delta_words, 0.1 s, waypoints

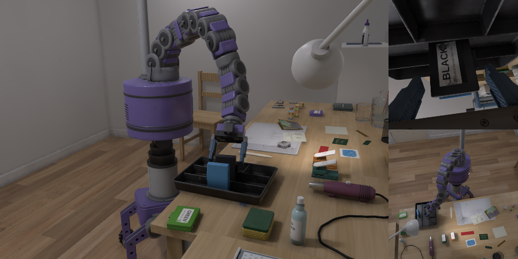R 97 414 1027, -22 69 -69, 95 0 -30, 94. Base. Camera 498, -1 29 96, 100 3 0

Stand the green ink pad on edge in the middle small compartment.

R right 5 up 18 away 17 tipaway 0 B500500500
